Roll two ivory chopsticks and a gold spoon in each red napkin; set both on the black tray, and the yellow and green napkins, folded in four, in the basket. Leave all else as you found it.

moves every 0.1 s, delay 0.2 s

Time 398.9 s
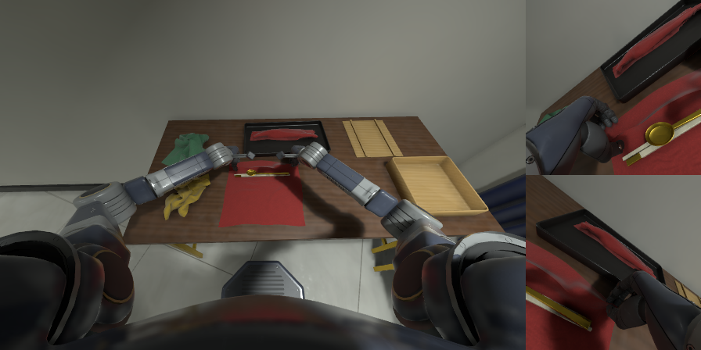C558 R536664369495600501500499600000t515543622i521556624m504557624r488553621l472556610e592610284 L471663369505600501500501400032t515476624i521429626m504429625r488429622l472427610e407600292 E500557

Lm500498500
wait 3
L500500498500500499500t501499500i500501500m500501500r500501500l500501500
L500501498t501497500i500502500m500503500r500502500l500502500
L500503498t501495500i500503500m500501500
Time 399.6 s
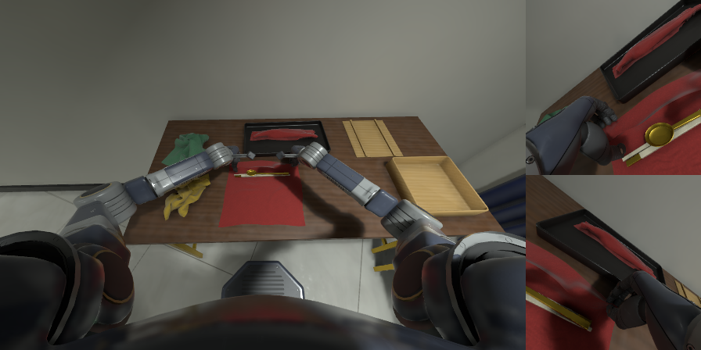C558 R536664369495600501500499600000t515543622i521556624m504557624r488553621l472556610e592610284 L471663369505600501500501400043t514482624i521424626m504424625r488424622l472422610e407600292 E500557

L499504498501500499500t500499500i500501500m500501500
L499504499m500501500
L500504499
L500505499
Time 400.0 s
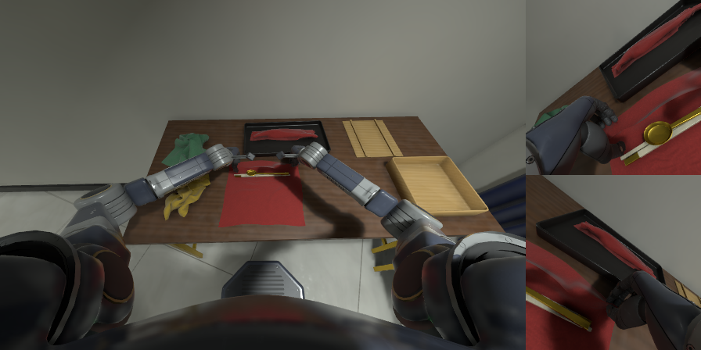C558 R536664369495600501500499600000t515543622i521556624m504557624r488553621l472556610e592610284 L471664368506600501500501400038t515479624i521427626m504425625r488425622l472423610e407601291 E500557

L500505499
L500504499
L500504499
L500504499t500499500
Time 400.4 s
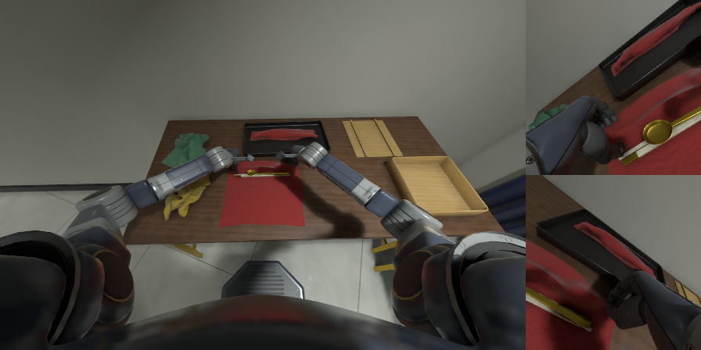C558 R536664369495600501500499600000t515543622i521556624m504557624r488553621l472556610e592610284 L471666368506600502500502400039t515480624i521426626m504427625r488425622l472423610e408602290 E500557

hold
hold
Lt500498500i500502499r500507500l501507500
L500504498t501493499i500505499m500501500
Lt501490499i500506499m500502500
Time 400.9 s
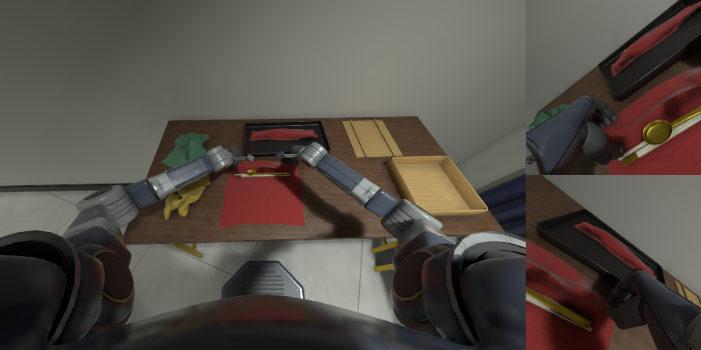C558 R535664370495600501500499600000t515543622i521556624m504557624r488553621l472556610e592610284 L471666369506600502500502400039t515480624i521426626m504427625r488425622l472423610e408603291 E500557

hold
Lt501493499i500503500m500503500r500502500l500501500
Lt500497500r500502500l500502500
L499503497t500498500i500502500m500503500r500503500l500503500
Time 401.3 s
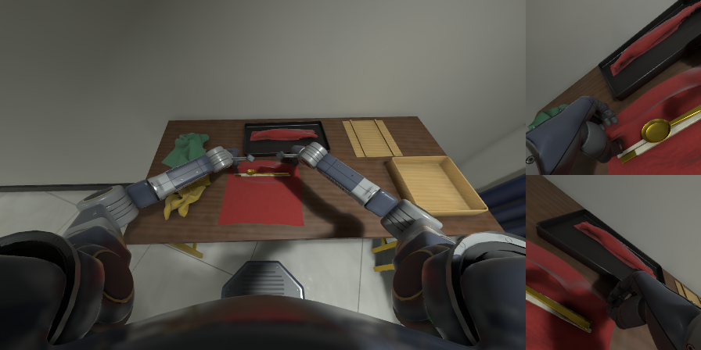C558 R536664370495600501500499600000t515543622i521556624m504557624r488553621l472556610e592610284 L471666369506600502500502400028t516473623i521432625m504428625r488432622l473430610e408603291 E500557

Li500501500
Lt499501500r500502500l500503500
L500503498t499502501m500501501r500502500
L500503497t499503501r500501500l500501500
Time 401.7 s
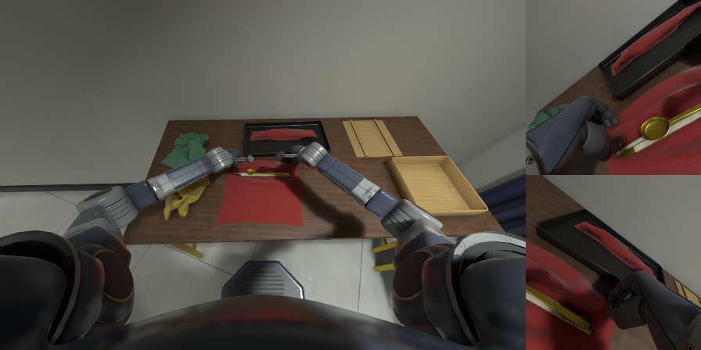C558 R536664370495600501500499600000t515543622i521556624m504557624r488553621l472556610e592610284 L471667368506600502500502400022t516470623i521435625m504431624r488435622l473433610e408603290 E500557

Lt499504501i500498500m500500501r500498500l500498500
Lt499505501i500497501m500499501r500495500l500495500
L499503497t499505501r500494500l500494500
Lt500501501i500499500r500502500l500502500
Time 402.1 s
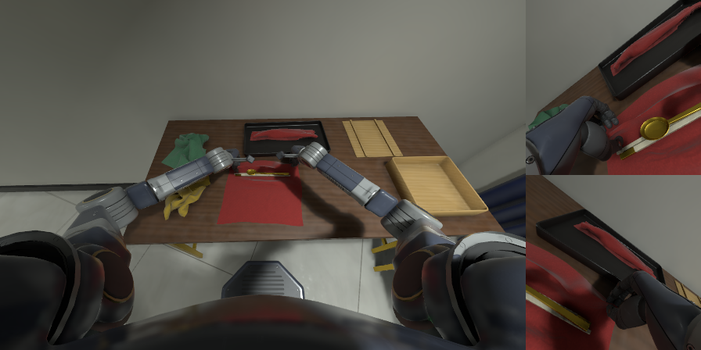C558 R536664370495600501500499600000t515543622i521556624m504557624r488553621l472556610e592610284 L471666368506600502500502400022t516470623i521433625m504432624r488435622l473434610e408603290 E500557

L500504497t500496500i500503499m500501500
L500504497t500492499i500505499m500502500
Lr500502500
Lt500497499r500502500l500502500
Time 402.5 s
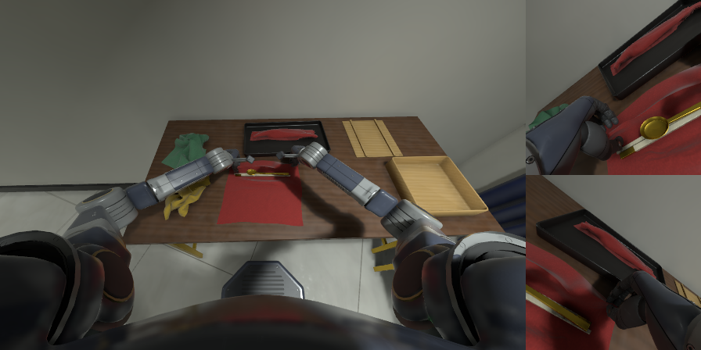C558 R536664370495600501500499600000t515543622i521556624m504557624r488553621l472556610e592610284 L471666368506600502500502400021t515469624i521434625m504432625r488436622l472434610e407603290 E500557

L499503498t500501500r500502500
Lt500502501m500501501
Lt500503501i500499501r500499500
L500503497t499506501i500498501r500497500l500497500
L500503496t499507502r500496500l500496500
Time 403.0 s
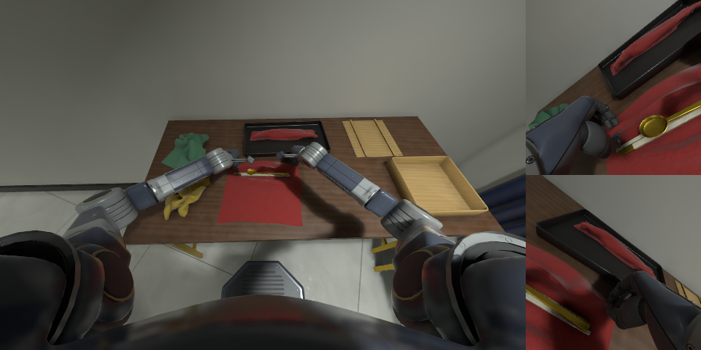C558 R535664370495600501500499600000t515543622i521556624m504557624r488553621l472556610e592610284 L471667367506600502500502400014t516465623i521437624m504434624r488438622l472436610e407603289 E500557

Lt499507501i500498500
Lt500506501m499499501
Lt500501501i500501500r500505500l500505500
Lt500495499i500504499m500501500
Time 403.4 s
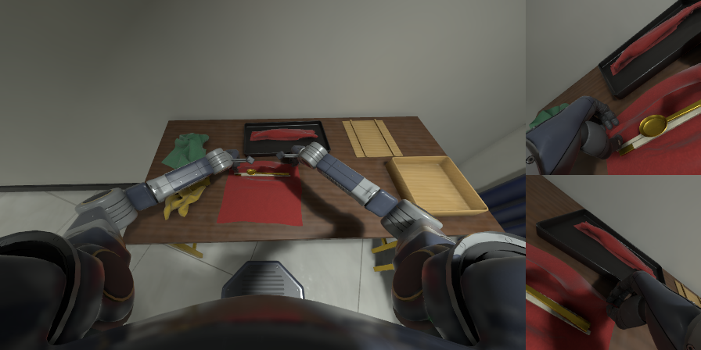C558 R536664370495600501500499600000t515543622i521556624m504557624r488553621l472556610e592610284 L471666367506600502500502400019t515468623i521435625m504435625r488434622l472432610e407603289 E500557

Lt501492498i500506499
hold
L500503498
L500503497
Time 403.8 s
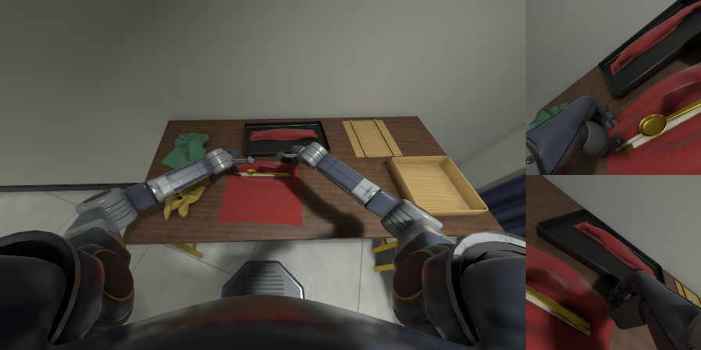C558 R536664370495600501500499600000t515543622i521556624m504557624r488553621l472556610e592610284 L471667367506600502500502400011t516463622i521439624m504436624r488439622l472437610e407603289 E500557

L500503496t500499500m500500501r500501500
Ll500501500
Lt500499500m500501501
L500503497t500499500i500501500
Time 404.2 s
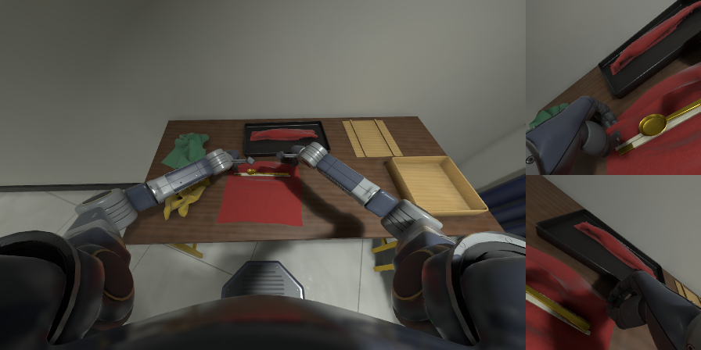C558 R536664370495600501500499600000t515543622i521556624m504557624r488553621l472556610e592610284 L471667367506600503500503400008t516461622i521440624m504436624r488440622l472437610e407604289 E500557

L500503496r500501500
Lt500499500l500501500
Lt500499500i500501500m500500501
L500503497t500499500r500501500
Lt500499500i500501500m500501501
